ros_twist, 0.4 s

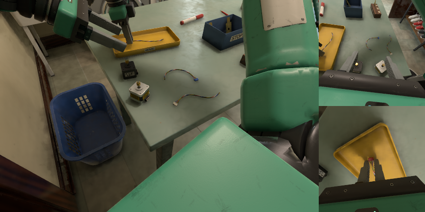R 631 -339 30, -10 -13 -99, 78 -62 0, 13. L 459 -213 150, -33 -75 -58, -92 40 0, 69. Camera 114 -51 344, 49 -41 -77, -64 -77 0

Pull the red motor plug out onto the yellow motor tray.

right_twist: {linear: {x: 0.003, y: 0.005, z: -0.016}, angular: {x: 0.00, y: 0.00, z: 0.00}}
right_gripper: {position: 0.000}
left_twist: {linear: {x: 0.000, y: 0.000, z: 0.000}, angular: {x: 0.00, y: 0.00, z: 0.00}}
left_gripper: {position: 0.069}
